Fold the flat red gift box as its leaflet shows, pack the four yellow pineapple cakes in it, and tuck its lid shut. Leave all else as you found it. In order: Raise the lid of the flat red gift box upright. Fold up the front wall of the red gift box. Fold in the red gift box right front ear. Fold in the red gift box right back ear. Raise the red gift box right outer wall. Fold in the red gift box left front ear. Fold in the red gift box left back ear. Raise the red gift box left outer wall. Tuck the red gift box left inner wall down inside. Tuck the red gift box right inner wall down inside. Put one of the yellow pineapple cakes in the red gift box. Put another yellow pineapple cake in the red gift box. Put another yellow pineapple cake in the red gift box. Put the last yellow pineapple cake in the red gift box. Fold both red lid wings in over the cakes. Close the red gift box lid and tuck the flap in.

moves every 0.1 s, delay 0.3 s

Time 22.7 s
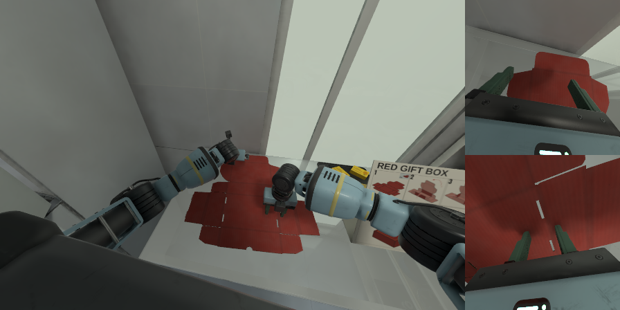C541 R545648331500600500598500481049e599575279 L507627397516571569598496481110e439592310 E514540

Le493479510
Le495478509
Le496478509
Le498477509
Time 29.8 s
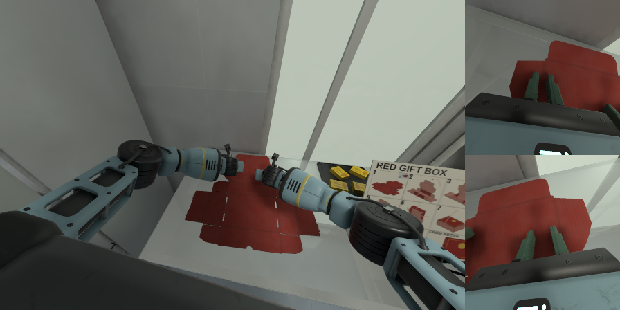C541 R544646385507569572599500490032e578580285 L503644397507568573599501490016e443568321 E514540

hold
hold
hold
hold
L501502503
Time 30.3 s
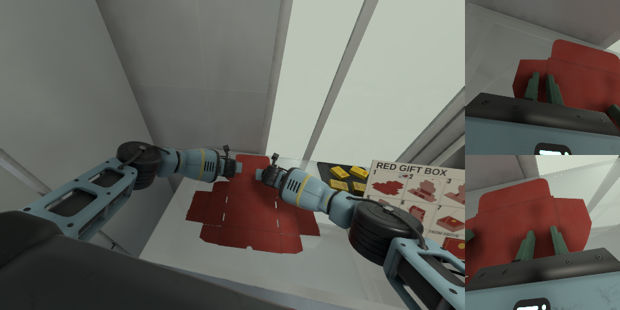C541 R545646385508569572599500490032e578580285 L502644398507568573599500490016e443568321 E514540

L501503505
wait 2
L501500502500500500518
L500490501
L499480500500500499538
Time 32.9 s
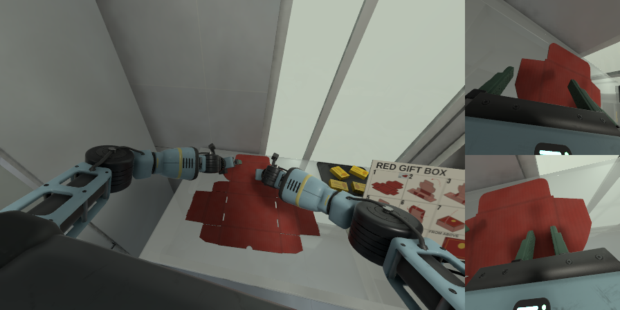C541 R545646385508569572599500490032e578580285 L500640397536565567591461489110e425571319 E514540

L512497501500501503500
L514494501501501505500e513490505
L516495500501501509500
L518496500501501512494
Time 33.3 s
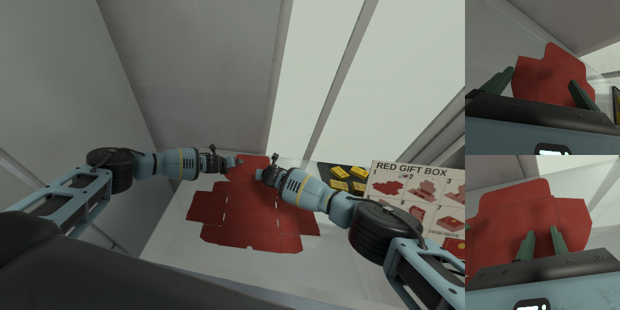C541 R545646385508569572599500490032e578580285 L503639397535565567592461489110e427570320 E514540

L516499499501500514500
L513502499501500516477
L508506499501501516500
L505508501502501513470
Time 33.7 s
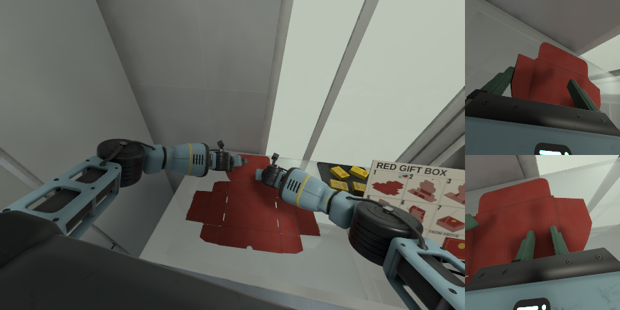C541 R545646385508569572599500490032e578580285 L508636396523569569597478489104e436566322 E514540

L500510506502500509500
L496512511501500505468
L493512511501500502500
L492513508501500500470e501504499
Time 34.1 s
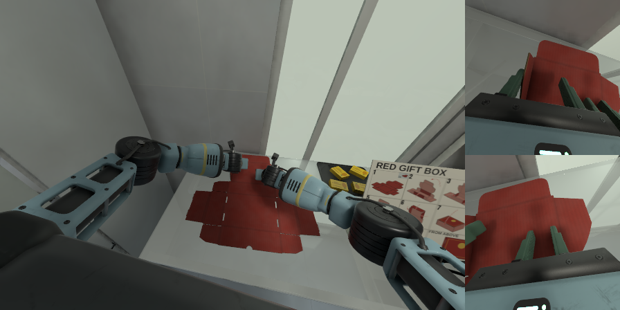C541 R545646385508569572599500490032e578580285 L510639396510570571599498488060e445566322 E514540

L491512505501500500500e498503500
L492510504
L495508502501500500500
hold
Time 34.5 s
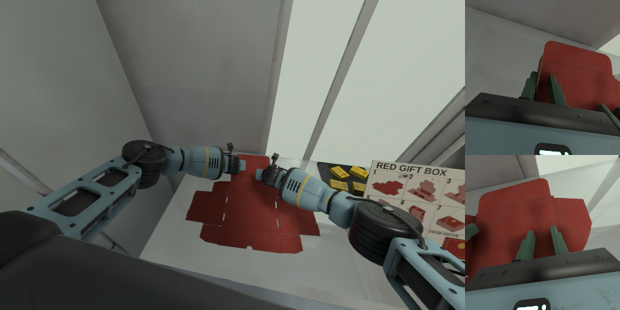C541 R545646385508569572599500490032e578580285 L506643399509569572599500488016e446568321 E514540

hold
hold
hold
R504506497 L501503502499500500497
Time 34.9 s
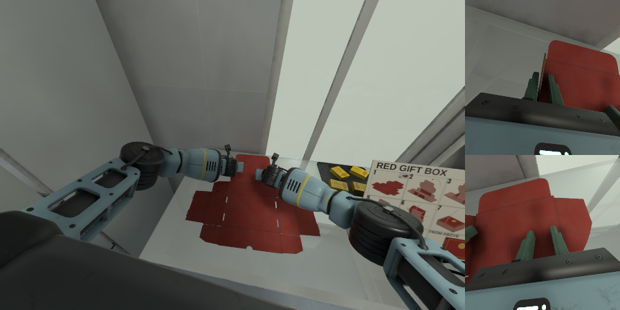C541 R545646385508569572599500490032e578580285 L504644399509568573599500488016e444569321 E514540

R506493494496502500506e513490502
R503485483e523488499 L501500502500500501497
R496483467500501499511e530491493 L500499500
R492493454e529499488 L499501498500500500497
R490502448500500499511e525505487
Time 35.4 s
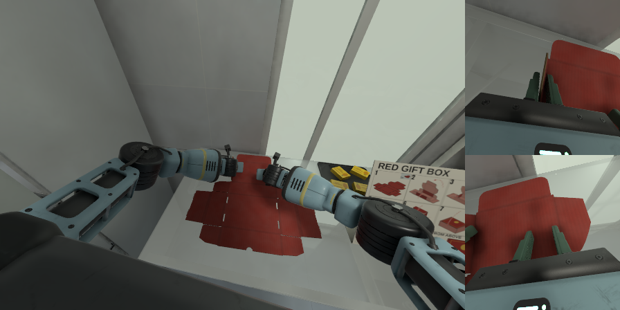C541 R545642380509571569599499488038e584577283 L504644398509568572599500488011e444568320 E514540

R489504447e522507487 L499504500500500500497
R489506447500500500511e517509488
R489506446500500499500e513511488
R489505448500500499507e510511489 L500502499
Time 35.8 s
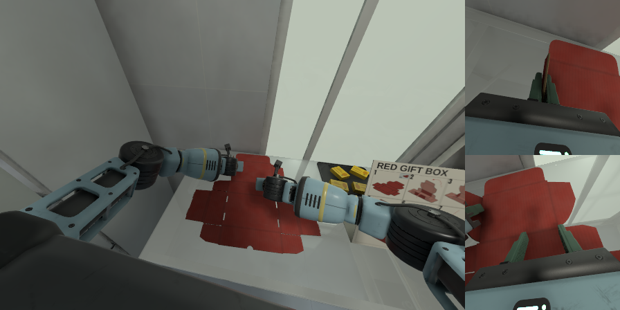C541 R541639359510570570599498488061e596578279 L504644399509568573599499488003e444568320 E514540

R491506455e506511491
R493509465500500500500e503511493 L500504499499500501507
R496513481
R499519493
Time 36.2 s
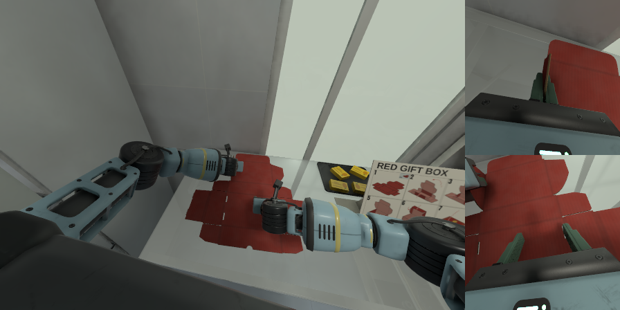C541 R537641338510570571599497488079e601582275 L504644399509568573599500488002e444568320 E514540

R500520499
R499518500
R501516498
hold
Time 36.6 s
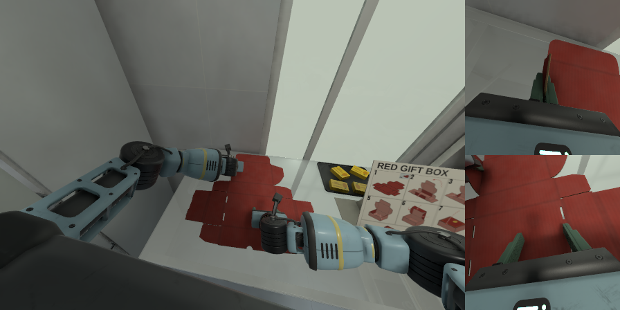C541 R536646333510569572599498488079e601586273 L504644399509568573599500488003e444568320 E514540

hold
hold
hold
hold
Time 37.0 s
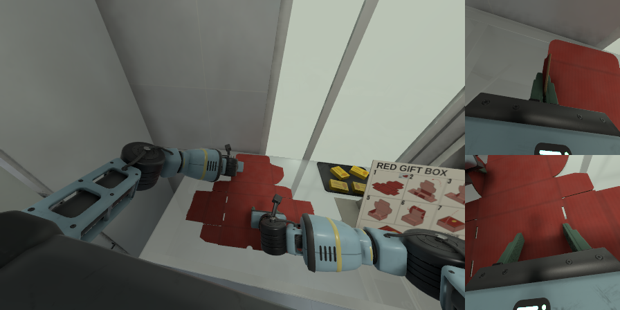C541 R535646334509567573599500488079e601587272 L504645399509568573599500488003e445569321 E514540

L499489499500500500500
L499476496501500500500
L498464488502500500500
L498457480502501500500e475470505
L497457472497500501500e476465504
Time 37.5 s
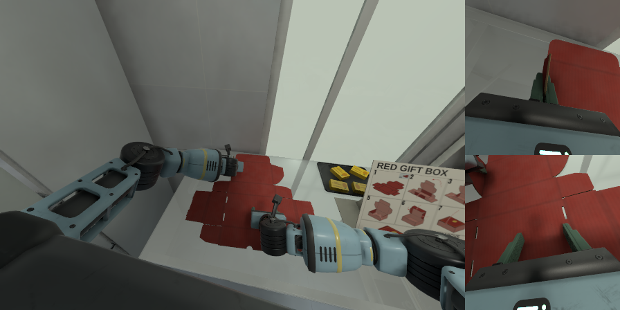C541 R535646334509567573599500488079e601587272 L504642398509567573599500488003e442566321 E514540

L496460465491500502500e478464502
L496467460489501502500e479469499
L496472455490501502500e481474497
L495480450492500502500e483480497
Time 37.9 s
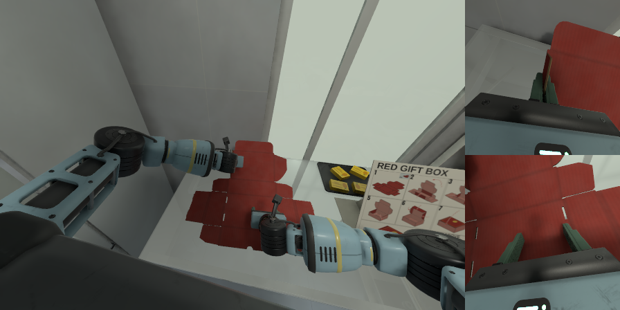C541 R535646334509567573599500488079e601587272 L503624388509567574599500488003e431553323 E514540

L495488448494500501500e486487498
L496498448500501500500e490497498
L496506448506501500500e496507499
L495513448512501499500e505517501
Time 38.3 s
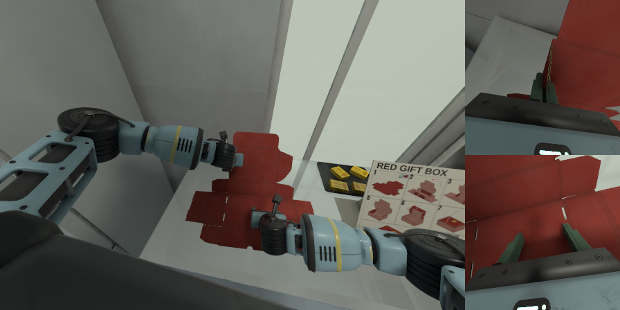C541 R536646334509567573599500488079e601587272 L500613368508574567599500489003e424545322 E514540

L495519451517500499500e515527503
L496525458519500498500e525537503
L497528465520500498500e530543500
L498526474516501498500
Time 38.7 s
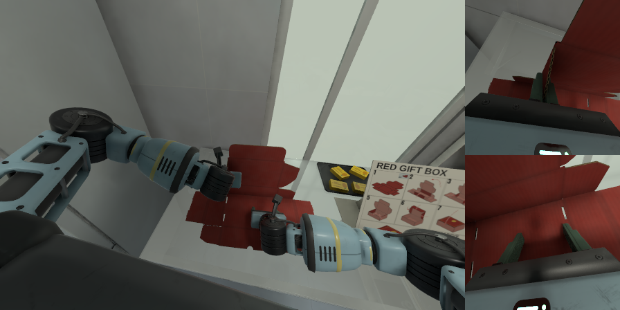C541 R536646334509567573599500488079e601587273 L498614347509562578599500488003e425551322 E514540

L499520484512501498500e515533495
L500513493e506521496
L501508498e500508498
hold
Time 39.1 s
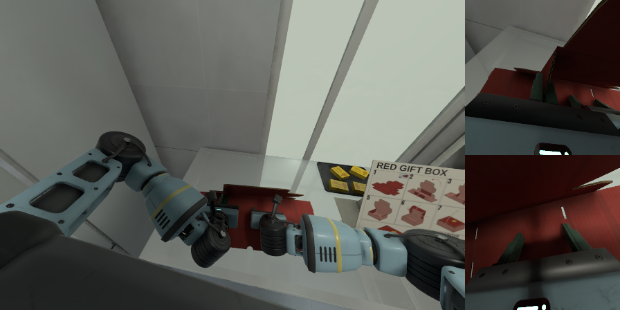C541 R535646334509567573599500488079e601587273 L496622333511537592599501488003e435567321 E514540

hold
L502497507495500500500
L503490515491500501500
L504482525487500502500
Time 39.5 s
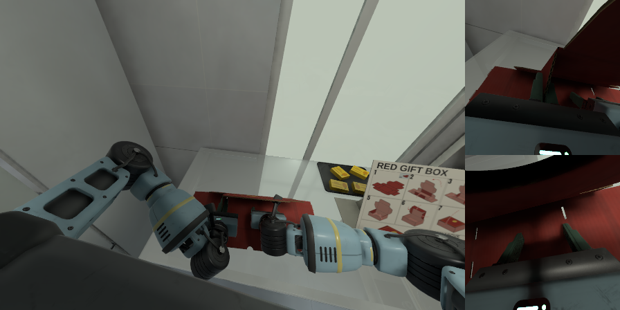C541 R536646334509567573599500488079e601587273 L496624331511533594599500488003e435568321 E514540

L504479532483500502500e476462502
L505479539480500502500e477459500
L506483541478500503500e482466498
L506489543475500503500e490474498
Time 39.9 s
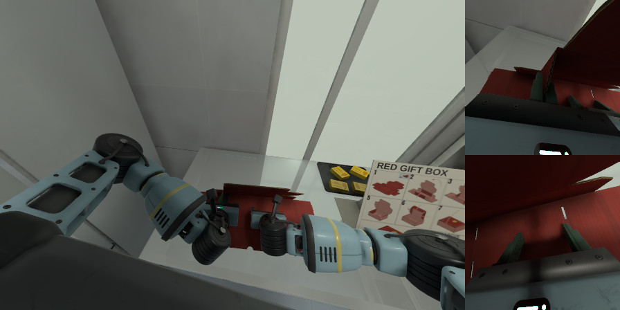C541 R536646334509567573599500488079e601587272 L497618339510549586599501488003e427556322 E514540

L506493543474500504500e501481500
L506499542476500504500e512490503
L505503539479500503500e520498504
L504506533482499503500e523503504
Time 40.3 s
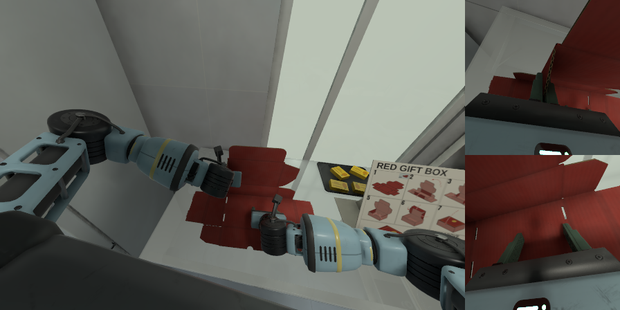C541 R536646334509567573599500488079e601587273 L499612356508578561599500488003e422545322 E514540

L503507526487499502513e522505503
L501505517493500501500
hold
hold
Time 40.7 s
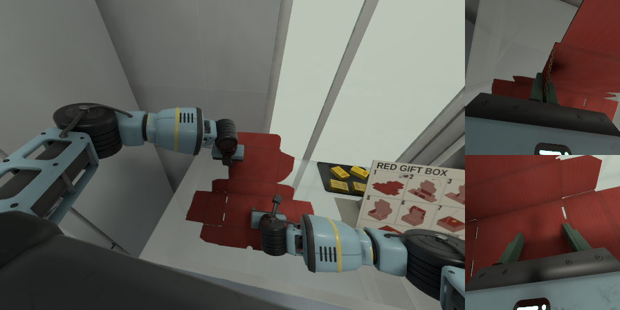C541 R536646334509567573599500488079e601587272 L501614371504595532599500488003e431545323 E514540

L499503501500499500512
L496502502502499500500
L491501503504500500512
L488500503504500500500
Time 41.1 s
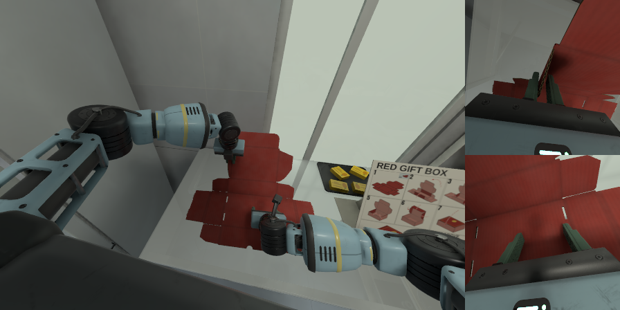C541 R536646334509567573599500488079e601587273 L501614374504596529599499487023e432546323 E514540

L487499502504500500500
L491494496
L496487488
R502502497 L498482479
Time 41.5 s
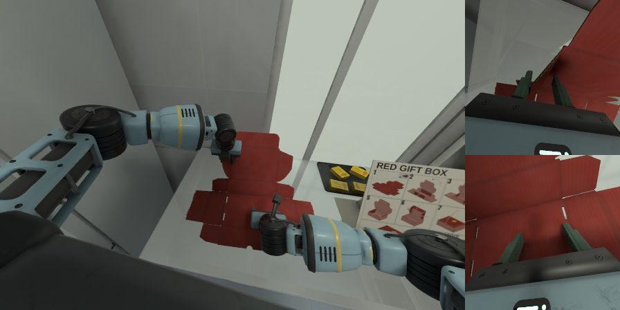C541 R536646334509567573599500488079e601587273 L497614374504594534599500488040e427545322 E514540

R502487496496500497500e502488506 L497480471498500500504
R502477489494493493500e508478508 L499493464494500500500e491490497
R502477476489485489500e513472505 L503511459489500501508
R503488466486479486500e514473503 L507527457486500502500
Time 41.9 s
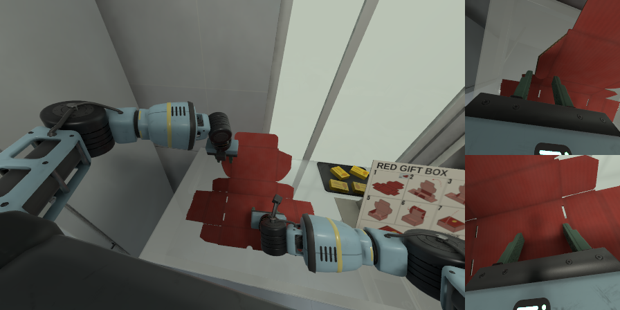C541 R536645332510569572599499488079e601585273 L495608366504594535599500488040e420541320 E514540

R503494466485476485500e512473504 L511532459485500502500
R503499468483475485500e508475504 L515539467486500502500
R502499471483475485500e505475505 L520543478488500501500
R502499475484475486500e501475506 L524545488491500501500
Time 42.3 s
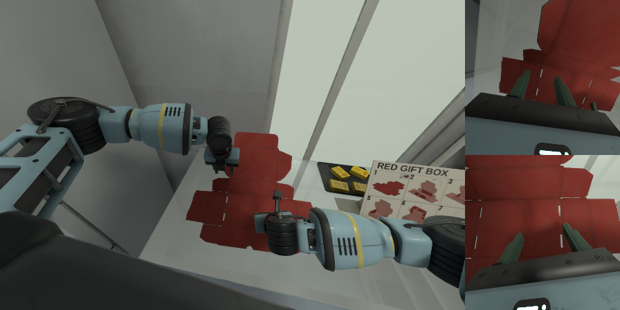C541 R537637322506578562597482513079e607573275 L496613349503598520599500488048e422543321 E514540

R501501479483475487503e498477507 L525546496493500501500
R500502487484474489500e496479507 L523538501495500500500
R499504494484473491516 L518529503
R499508498484473493500 L510517502499500500500
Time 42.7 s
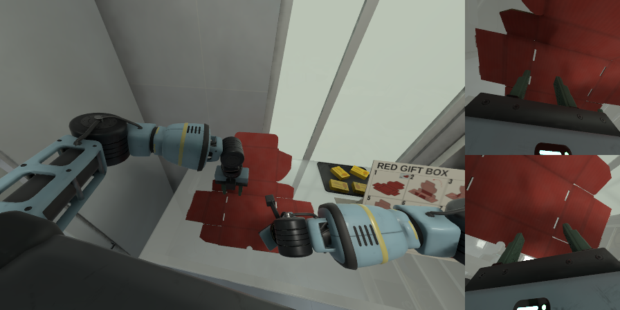C541 R538636310504590544579470554079e608562277 L506631340500600503599500488048e435555323 E514540

R498511500484472495515 L504506501500500500500
R497514502484471497500
R496515502484472498500 L500501500
R497511501489481499500
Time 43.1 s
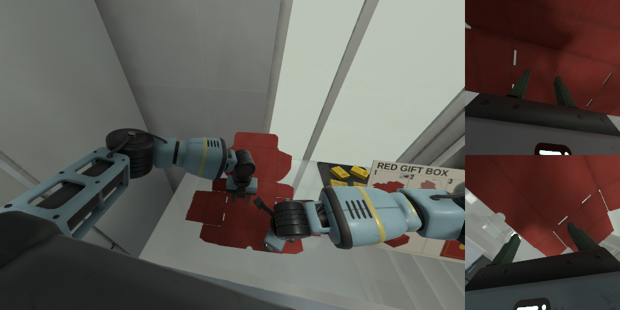C541 R538638308503597522546479586103e606556280 L512642341500600499599500488048e442560322 E514540

R499505500
hold
hold
hold
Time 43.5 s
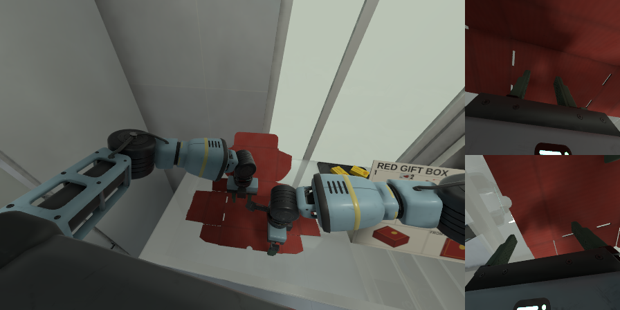C541 R536643308501600504515496599110e602557282 L512642341500600500599500488048e442560322 E514540

hold
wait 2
L499500498
hold
L500500499
